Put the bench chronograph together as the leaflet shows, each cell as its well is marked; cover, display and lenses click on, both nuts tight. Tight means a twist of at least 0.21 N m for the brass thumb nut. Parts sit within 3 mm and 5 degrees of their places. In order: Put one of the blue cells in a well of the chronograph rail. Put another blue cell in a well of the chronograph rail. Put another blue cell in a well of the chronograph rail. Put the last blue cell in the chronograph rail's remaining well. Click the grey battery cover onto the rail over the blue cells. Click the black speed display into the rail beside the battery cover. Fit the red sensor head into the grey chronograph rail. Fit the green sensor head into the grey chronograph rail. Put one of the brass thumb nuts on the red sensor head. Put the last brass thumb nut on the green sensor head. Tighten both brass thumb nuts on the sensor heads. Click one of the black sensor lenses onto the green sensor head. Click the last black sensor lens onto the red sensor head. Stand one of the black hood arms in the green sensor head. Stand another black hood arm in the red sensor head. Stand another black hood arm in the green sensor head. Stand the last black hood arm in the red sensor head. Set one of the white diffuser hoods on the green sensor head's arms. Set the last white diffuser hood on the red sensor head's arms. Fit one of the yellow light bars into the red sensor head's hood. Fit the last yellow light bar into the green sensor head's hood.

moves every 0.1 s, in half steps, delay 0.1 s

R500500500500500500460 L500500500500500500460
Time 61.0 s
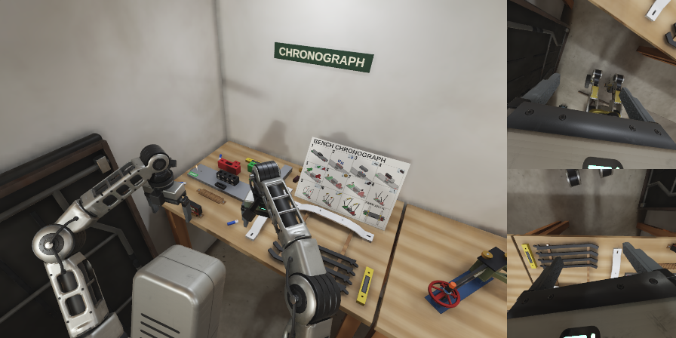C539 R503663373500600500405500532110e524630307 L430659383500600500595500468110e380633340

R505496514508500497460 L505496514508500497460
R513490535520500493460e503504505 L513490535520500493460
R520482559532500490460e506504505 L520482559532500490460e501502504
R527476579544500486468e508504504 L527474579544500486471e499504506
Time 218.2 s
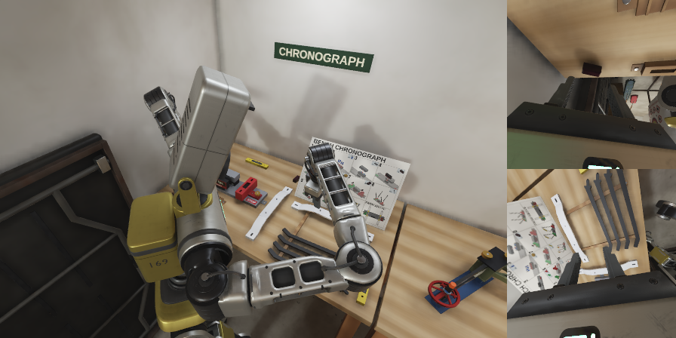C539 R551658399519596519436527428042e548626320 L400712478451582469553500415062e405601473

hold
L489514495
L480530490
L478540486
L478540486
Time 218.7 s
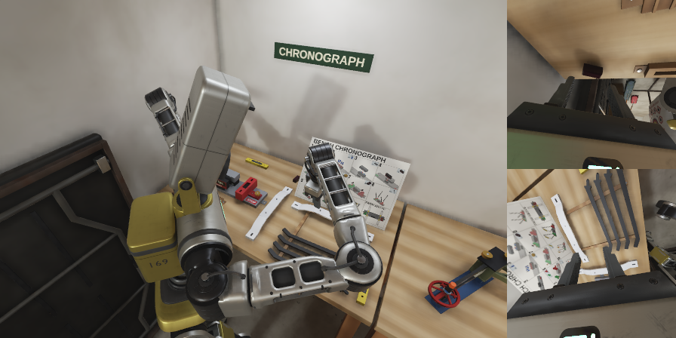C539 R551658399519596519436527428042e548626320 L397715476451582469553500415062e406603474

L479536488
L482530488
L488518494e496514505
L496506498500502500460
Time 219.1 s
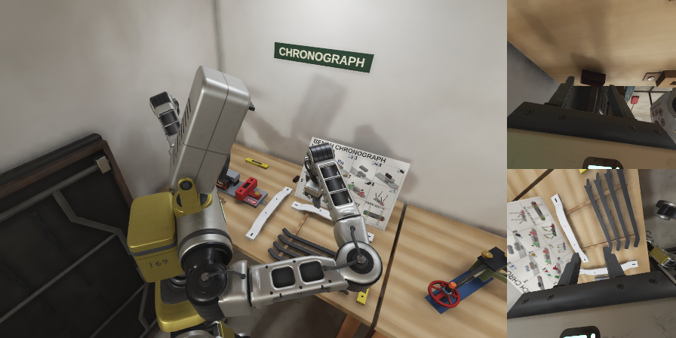C539 R551658399519596519436527428042e548626320 L393723474451582469553500415062e407608478

L500500500500502500460
L502500499500500500460
hold
hold
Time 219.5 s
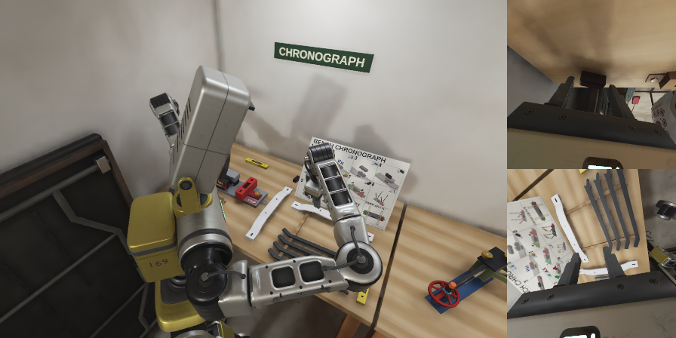C539 R551658399519596519436527428042e548626320 L392724473451582470553500415062e407609478

L500500500500500500460
L500500500500500500490
L500500500500500500490
L500500500500500500490
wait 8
L500474500
L502448503500502500500
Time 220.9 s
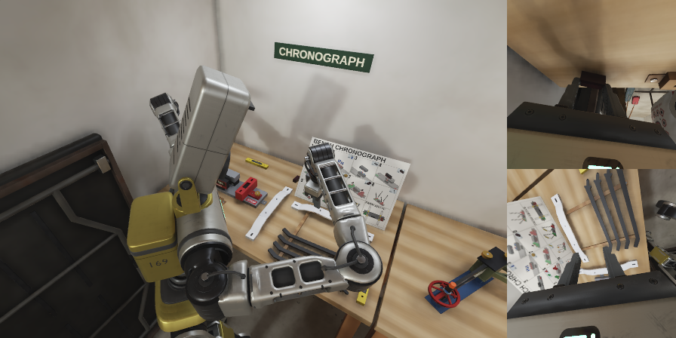C539 R551658399519596519436527428042e548626320 L392724473451582470553500415043e407609478

L512434513500514497500
L525430531501528494500
L539432555501544492500
L554440572503558490500
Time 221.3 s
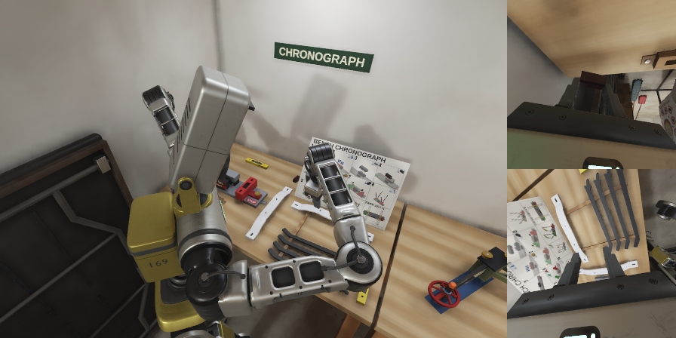C539 R551658399519596519436527428042e548626320 L395711477450583476543500410043e405598470

L564454582503564493500
L568468589503564498500
L571484592503564500500
L572500591503564505500
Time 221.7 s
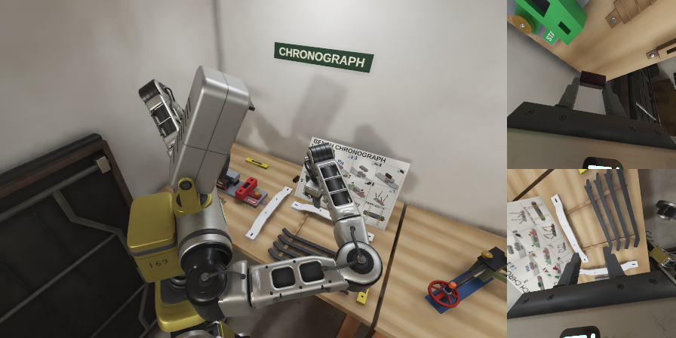C539 R551658399519596519436527428042e548626320 L408700494449586500499500400043e406593467

L570514588503562508500e521540544
L564522580504556509500
L545528556505540507500
L524530530502522503500
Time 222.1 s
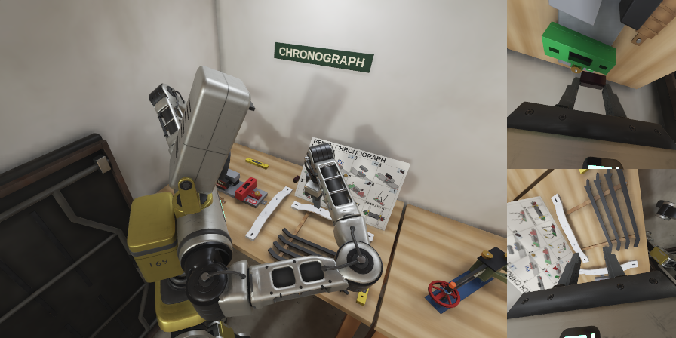C539 R551658399519596519436527428042e548626320 L423702513450583525455500411043e411601476

L509518513501508502500
L502506503
L500500500500500500500
L499500498
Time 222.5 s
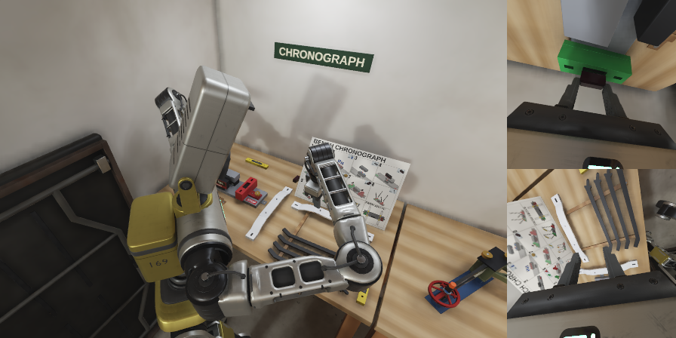C539 R551658399519596519436527428042e548626320 L427706517451582531446500416043e413605480

hold
L499506498
L499510498
L500512500
L501510502
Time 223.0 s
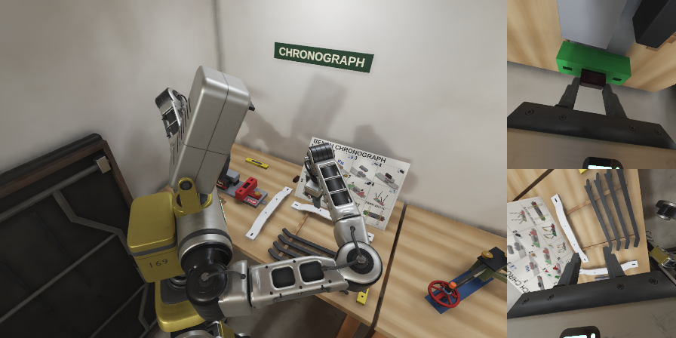C539 R551658399519596519436527428042e548626320 L427707517451582531446500416043e413605480

L500512500
L499514498
L500510500
hold
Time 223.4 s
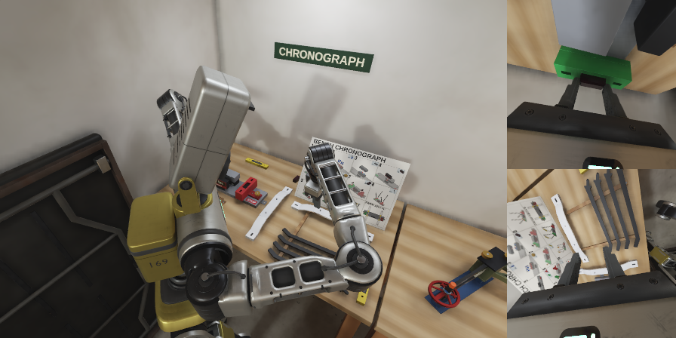C539 R551658399519596519436527428042e548626320 L427710517451582531446500416043e414607481

hold
L498510501
L498518501
L497526502
L496532505
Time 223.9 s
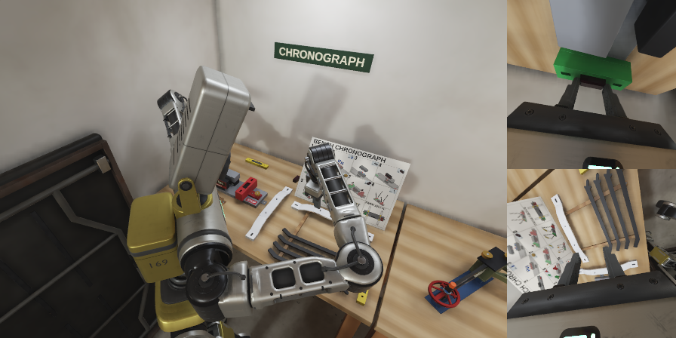C539 R551658398519596519436527428042e548626320 L427710517451581532446500416043e414608482

L496534505
L495530503
L498516501
L500504500
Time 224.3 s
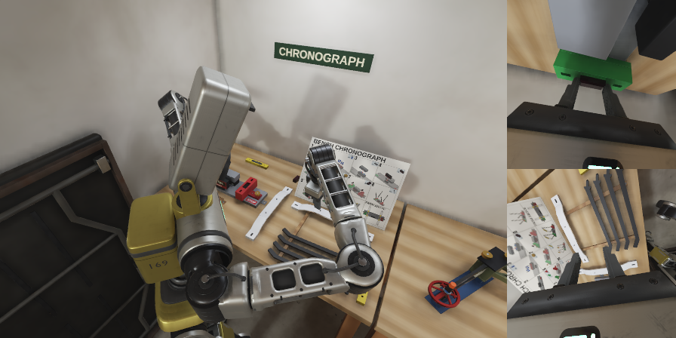C539 R551658398519596519436527428042e548626320 L427710517450581532446501416043e415609482

L500500500
L500496500
hold
hold
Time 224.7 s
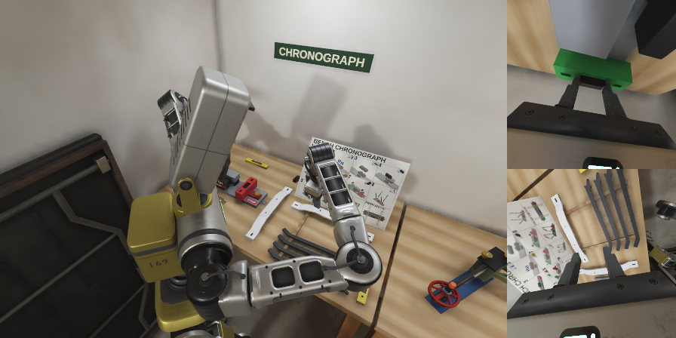C539 R551658399519596519436527428042e548626320 L427710517451581531446500416043e414608481

L500496500499502498510
hold
hold
hold
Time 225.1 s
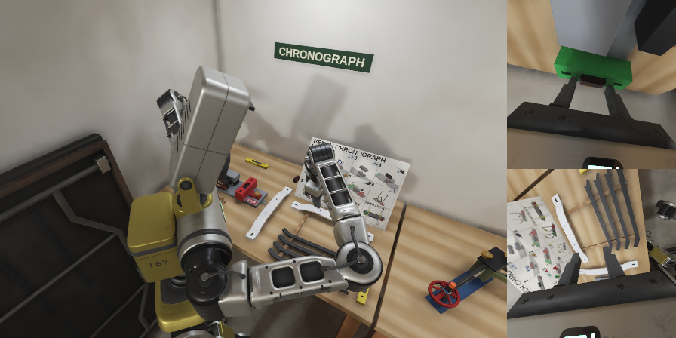C539 R551658399519596519436527428042e548626320 L427710517452582532445500416053e414607481

L503488498
L507464495
L520454493499500498500
L543458494495500493500
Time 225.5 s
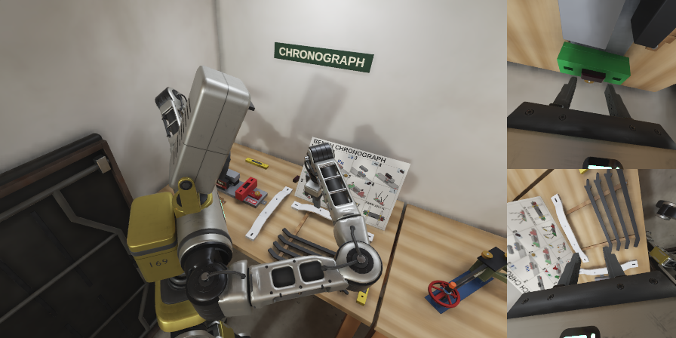C539 R551658399519596519436527428042e548626320 L428705517452582531445500416053e413604479

L573476495489500488509
L600494495484502482500
L617504495482504478500
L623506496482504478500
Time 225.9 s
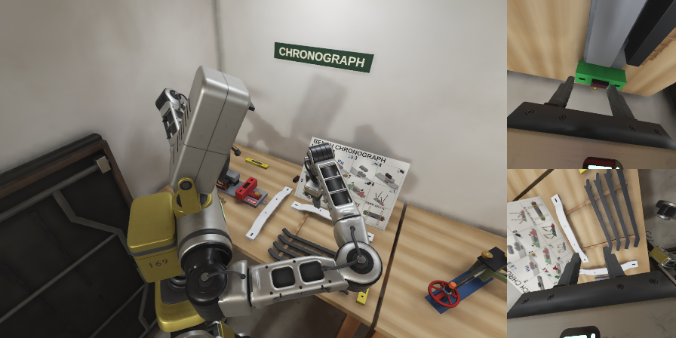C539 R551658399519596519436527428042e548626320 L445700515462589524444499417062e413606480

L623508496482502478500
L621508495482502478500
L621508495483504476500
L624510495483504476500
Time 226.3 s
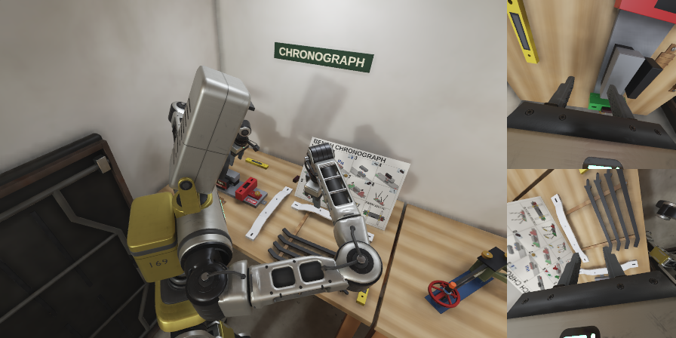C539 R551658399519596519436527428042e548626320 L472702514477597512442497418062e419622488

L623510496484502477500
L621512495484502477500
L623514493485504476500e580596499
L625514492485504476500e589570493
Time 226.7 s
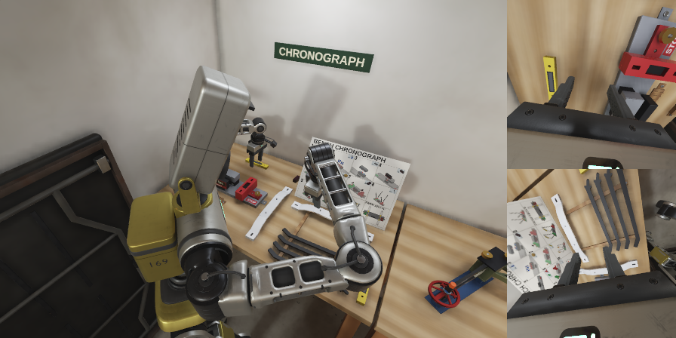C539 R551658399519596519436527428042e548626320 L499704513495600499440496420062e431647492

L624514495485504476500e594556487
L624516495484504474500
L621518495485502476500
L617518495487502475500
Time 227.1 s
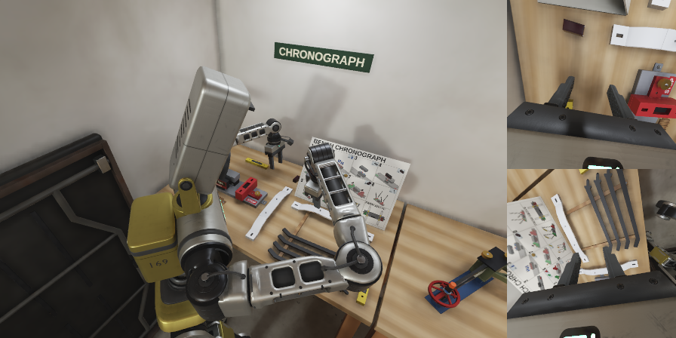C539 R551658399519596519436527428042e548626320 L526707512513598486437497422062e451660489

L601518497489502478500
L576514500493502483500
L547510501496502491500
L521506502499500496500
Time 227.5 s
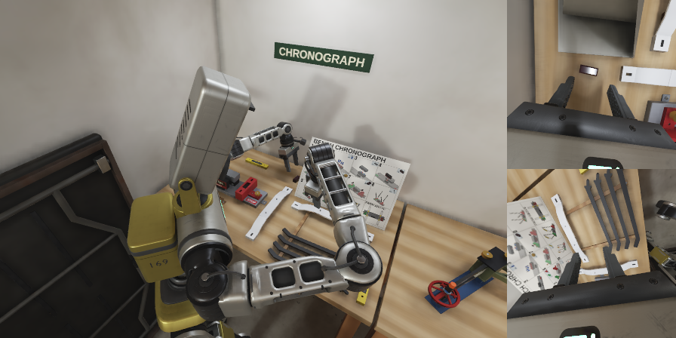C539 R551658399519596519436527428042e548626320 L545710511525594478436499423062e470662483

hold
hold
hold
hold
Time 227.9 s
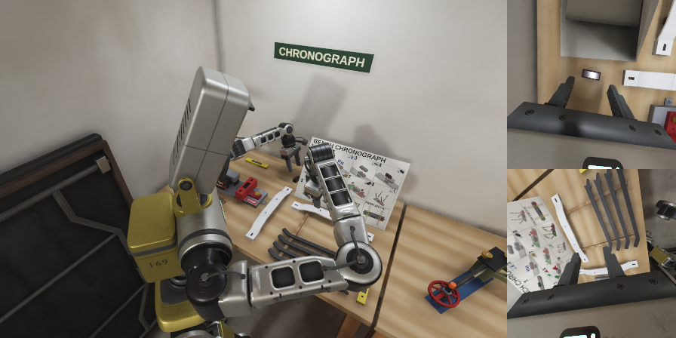C539 R551658399519596519436527428042e548626320 L547711511526594478436500423062e473662482

L503516498
L507534493
L512546489
L513548488
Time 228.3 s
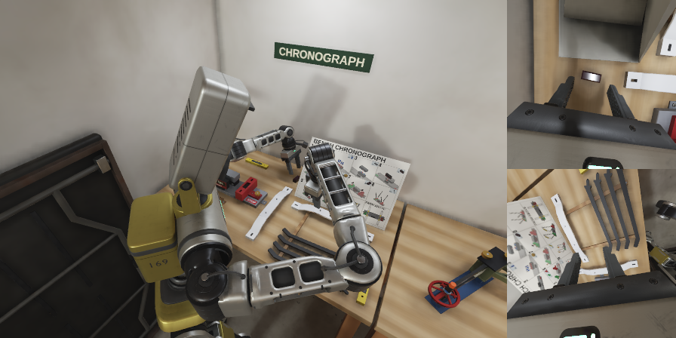C539 R551658399519596519436527428042e548626320 L548716510526594478436500423062e474663481

L510544490
L510536493
L507520495
L502506499500500500460
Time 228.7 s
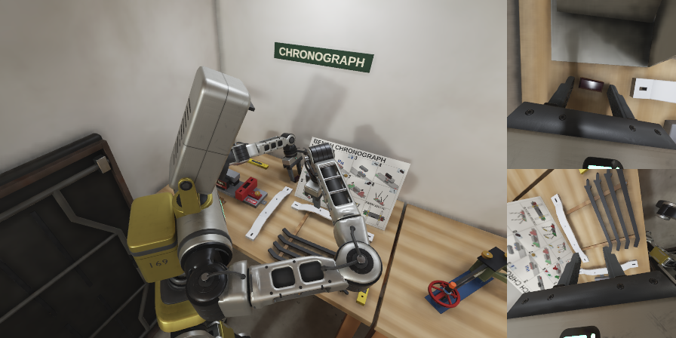C539 R551658399519596519436527428042e548626320 L550724508526594478436500423062e477666478

L498500501500498500460
L500500500500498500460
L500500500500500500490
L500500500500500500490
L500500500500500500490
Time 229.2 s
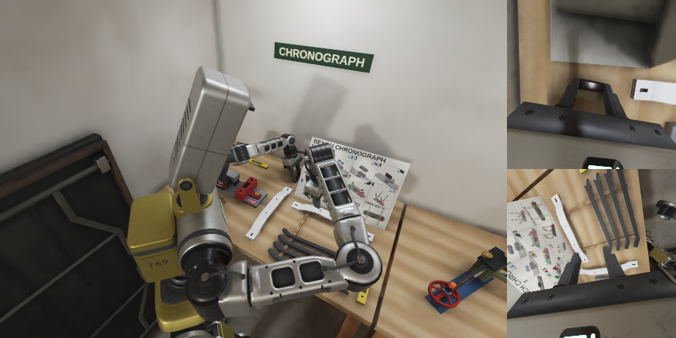C539 R551658399519596519436527428042e548626320 L550725508526594478436500423043e477666478

hold
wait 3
L500474500
L499446498
L491426484496500498500
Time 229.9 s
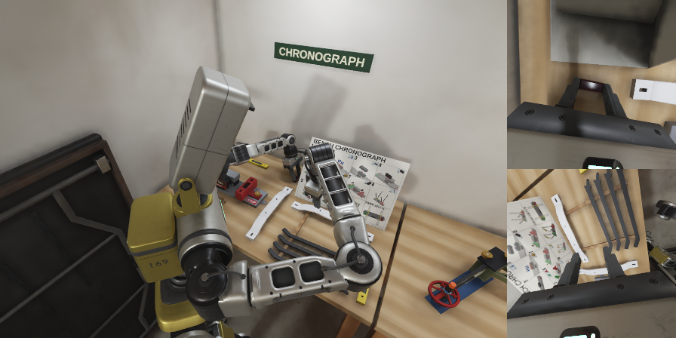C539 R551658399519596519436527428042e548626320 L550723508526594478436500423043e477666478

L481422467488500496500
L458426449481498494500
L439432438477496492500e402506531
L418442443478492493500e384496531
